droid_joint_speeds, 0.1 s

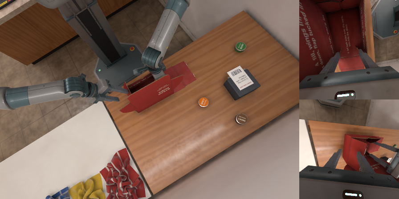R joints 74 38 -100 106 -109 46 -101, 587 -68 122, 16 45 -88, 8 88 47, 64. L joints 77 28 -102 88 79 -71 147, 624 141 80, 0 -1 -100, -99 10 0, 79. Torso joints 835. Base. Camera 950 30 922, -31 2 -95, 53 83 -16

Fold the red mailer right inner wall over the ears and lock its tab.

[0.00, 0.00, 0.00, 0.00, 0.00, 0.00, 0.00, 0.50, 0.00, 0.00, 0.00, 0.00, 0.00, 0.00, 0.00, 0.38, 0.000, 0.000, 0.000, 0.00]
